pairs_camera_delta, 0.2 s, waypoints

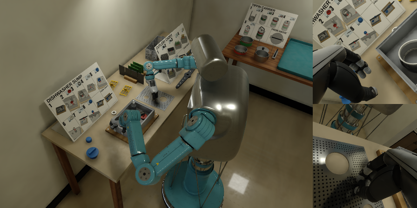R -18 -43 1756, -4 70 71, 27 70 -67, 7, tips 15 34 124, 24 57 126, 6 54 125. L -203 146 1399, -4 71 71, 83 42 -37, 30, tips 15 -24 124, 24 -69 125, 7 -69 125. Base. Camera 1241, 4 -70 -71

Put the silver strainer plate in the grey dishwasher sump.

R: position x=+1 y=-23 z=-27 rotation rx=-0.3 ry=+0.3 rz=+0.0 grip=-7 thumb thumb_x=+1 thumb_y=+12 thumb_z=-4 index index_x=-1 index_y=-7 index_z=-2 middle middle_x=+0 middle_y=-5 middle_z=-2 | L: position x=-11 y=+27 z=-27 rotation rx=-0.4 ry=+5.4 rz=+5.6 grip=-1 thumb thumb_x=+0 thumb_y=+0 thumb_z=+0 index index_x=+0 index_y=+0 index_z=+0 middle middle_x=+0 middle_y=+0 middle_z=+0 | base forward=+0 left=+0 turn_left=+0.0
